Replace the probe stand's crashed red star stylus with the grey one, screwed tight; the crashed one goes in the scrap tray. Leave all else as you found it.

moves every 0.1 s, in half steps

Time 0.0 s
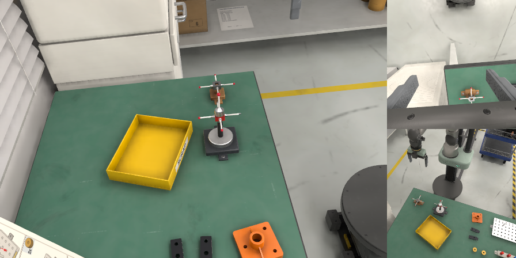C545 R549620474500600500506500400110e633535453

hold
R493500492500504500500
R485502482500512500500
R472504467500528500500
R460506450500544500500
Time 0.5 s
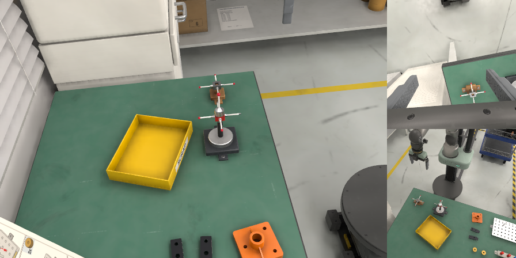C545 R546620470500600500494500400110e631536453

R452508438500560500500
R447508435500572500500
R448506437500578500500
R450508440500582500500
R453506443500582502500
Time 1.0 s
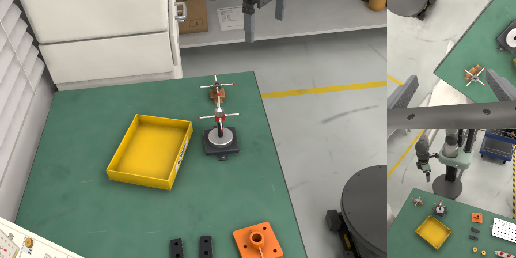C545 R530622451501600500426501432110e619540448

R455506443500582502500
R457506445500582500500
R456508447500582500500
R456508447500582502500
R456506447500582502500
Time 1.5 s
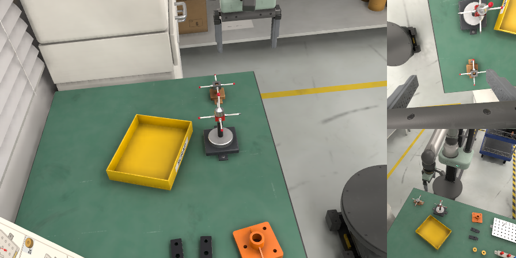C545 R518624435500600500400500505110e608546439

R455506445500580500500
R453506443500580500500
R452510438500582502500
R449514435500582502500
R446518437500574500500
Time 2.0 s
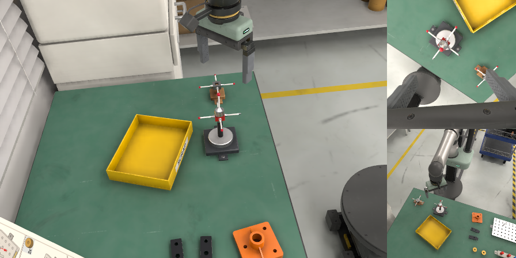C545 R505627418500600500433500574110e596557428

R450522440500562500500
R462522451500544502500
R472518467500526502500
R484512480500512500500
R492508490500504500500
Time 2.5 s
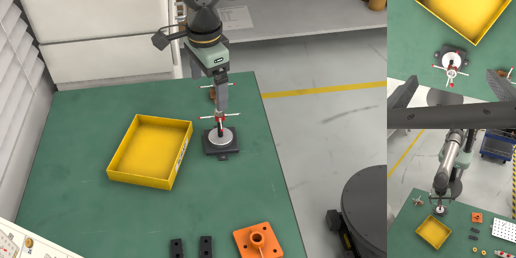C545 R497631408500600500458500591110e586570421

R497502495
hold
hold
hold
R502500502500502500460
R513502507500508500460
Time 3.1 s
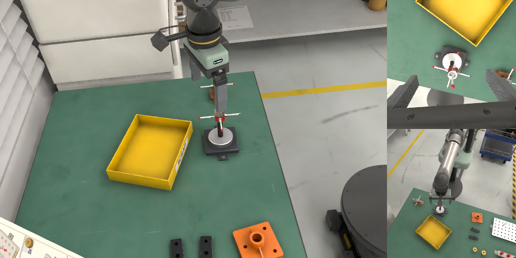C545 R496632408500600500459500591095e586570421

R525506510500516500460
R526522510500520500470
R520542511500520500500
R511556507500512500500
R504560501
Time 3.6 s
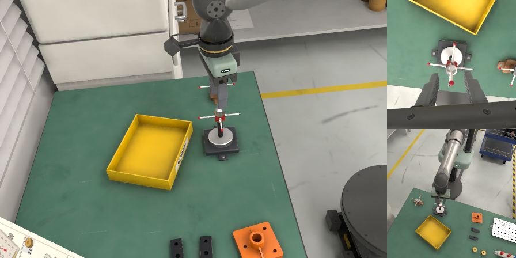C545 R502640410500600500473500596040e590565419

R500552500
R500534500
R500516500
hold
hold
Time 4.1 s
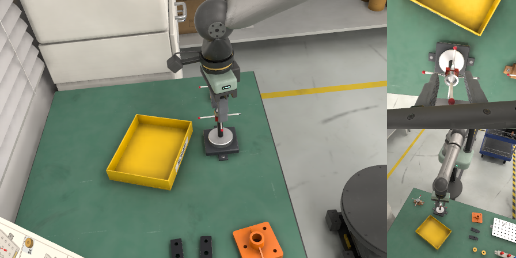C545 R502648410500600500473500596040e589567418

R500498500500500500460
hold
R500500500
hold
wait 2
R500500500500456500500
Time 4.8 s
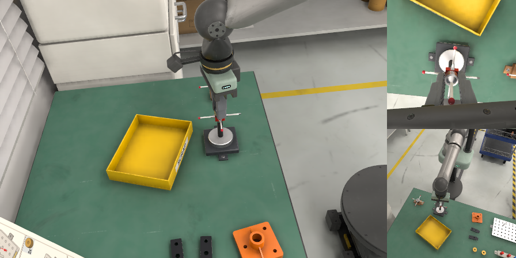C545 R502648410500600500473500596021e589567418

R500500500500410500500
R500500500500396500500
R500500500500398500500
R500500500500396500500
R500500500500396500500
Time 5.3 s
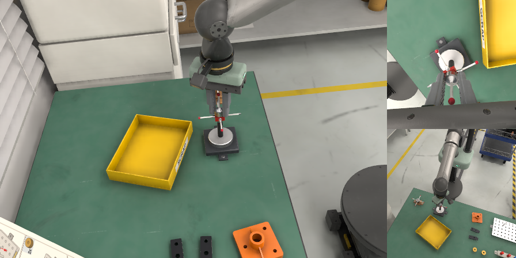C545 R502648410500600500403500525021e588566424

R500500500500396500500
R500500500500396500500
R500500500500396500500
R500500500500396500500
R500500500500396500500
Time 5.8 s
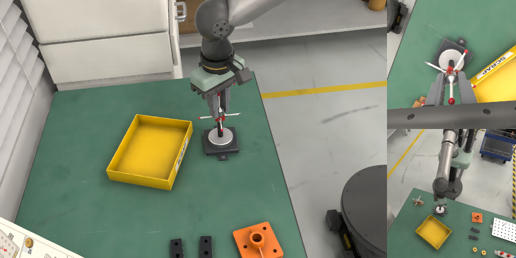C545 R502648410500600500421500439021e587565431

R500500500500396500500
R500500500500396498500
R500500500500396498500
R500500500500396500500
R500500500500398500500
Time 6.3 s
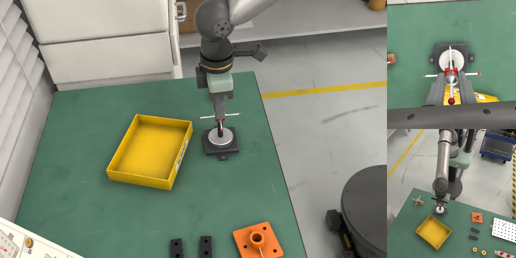C545 R502648410500600500510500400021e585565437

R500500500500398500500
R500500500500396500500
R500500500500396500500
R500500500500396500500e490508528
R500500500500396500500
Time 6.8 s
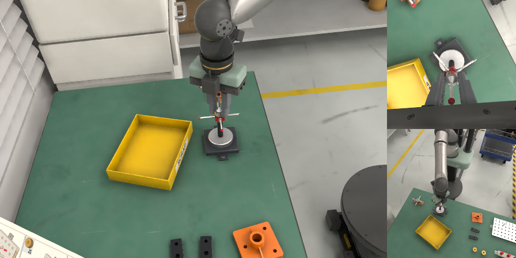C545 R502648410500600500593500464021e583567444

R500500500500396500500
R500500500500396500500
R500500500500396500500
R500500500500396500500
R500500500500396500500
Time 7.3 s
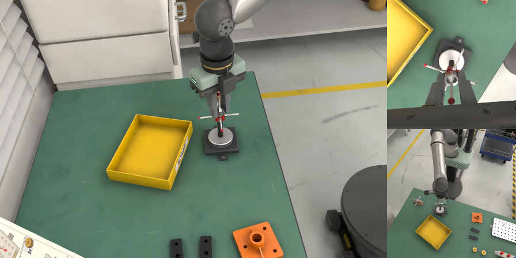C545 R502648410500600500580500560021e581569450

R500500500500396500500
R500500500500396500500
R500500500500396500500
R500500500500396500500
R500500500500396500500
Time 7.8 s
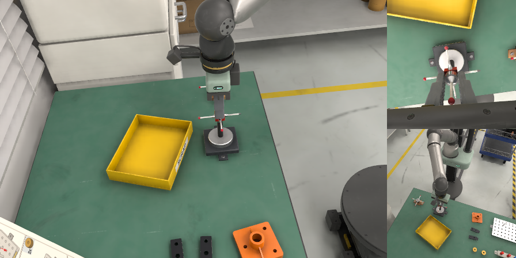C545 R502648410500600500502500600021e579573455

R500500500500404500500e489520522
R500500500500442500500
R500500500500480500500
hold
hold
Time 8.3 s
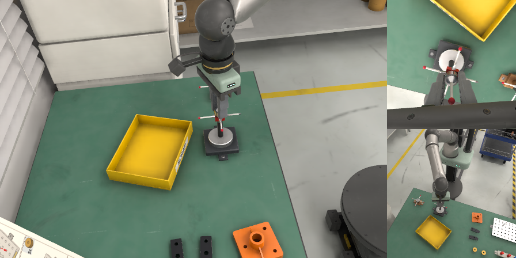C545 R502648410500600500457500590021e577575459

R500500500500500500510
hold
hold
hold
R500500500500508500500
R500500500500546500500
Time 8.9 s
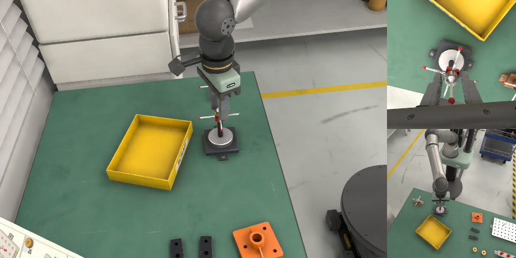C545 R502648410500600500459500591031e577575458

R500500500500584500500
R500500498500600500500
R500500500500604500500
R500500500500604500500
R500498500500604500500
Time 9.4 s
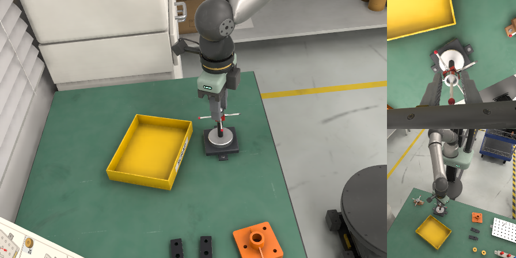C545 R502648410500600500548500588031e580571453

R500500500500604500500
R500500500500604500500
R500500500500604500500
R500500500500604500500
R500500500500604500500
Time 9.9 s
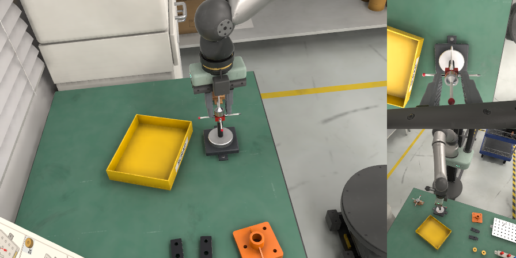C545 R502648410500600500600500506031e582568446

R500500500500604500500
R500500500500604500500e503496484
R500500500500602500500
R500500500500602500500
R500500500500604500500
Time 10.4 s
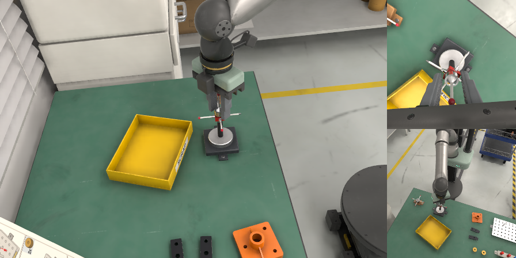C545 R502648410500600500566500425031e584566441

R500500500500604500500
R500500500500604500500
R500500500500604500500
R500500500500604500500
R500500500500604500500
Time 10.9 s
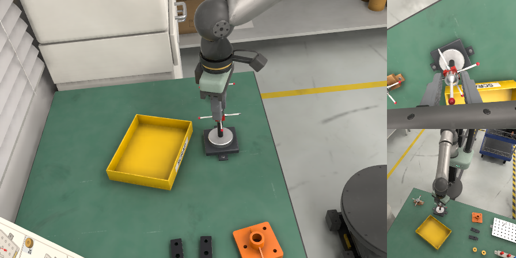C545 R502648410500600500462500408031e586566434

R500500500500604500500
R500500500500604500500
R500500500500602500500
R500500500500604500500
R500500500500604500500
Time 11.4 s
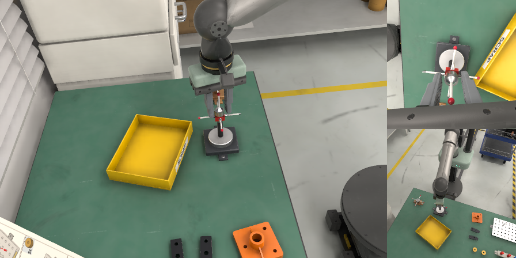C545 R502648410500600500401500483031e587566428

R500500500500604500500
R500500500500604500500
R500500500500604500500
R500500500500604500500
R500500500502604500500
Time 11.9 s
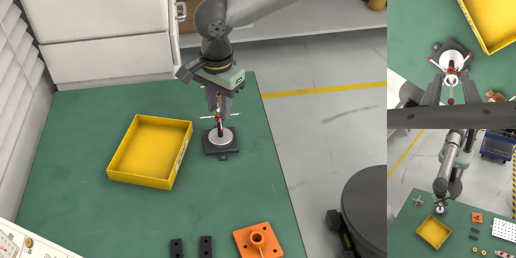C545 R502648410500600500426501567031e589567421

R500500500502596500500
R500500500500558500500
R500500500500518500500
R500500500
R500500500500500500470
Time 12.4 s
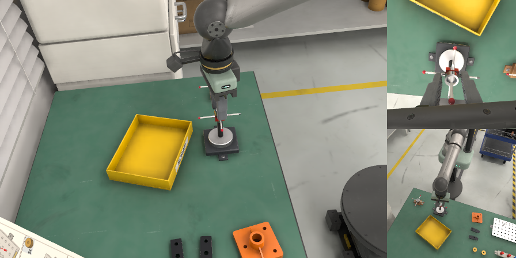C545 R502648410500600500474500596031e589568418

hold
hold
hold
R500500500500492500500
R500500500500454500500
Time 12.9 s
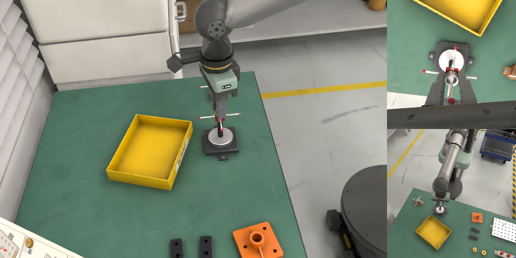C545 R502648410500600500466500594021e589568418

R500500500500416500500
R500500500500400500500
R500500500500396500500
R500500500500396500500
R500500500500396500500
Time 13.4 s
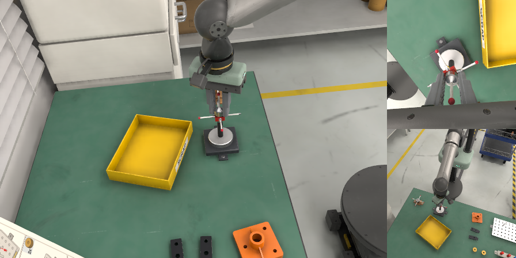C545 R502648410500600500403500525021e588566424

R500500500500396500500
R500500500500396500500e493496531
R500500500498396500500
R500500500498396500500
R500500500500396500500
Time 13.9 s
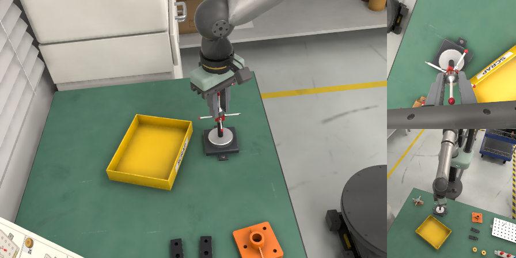C545 R502648410500600500427500431021e587565431

R500500500500396500500
R500500500500396500500
R500500500500396500500
R500500500500396500500
R500500500500396500500
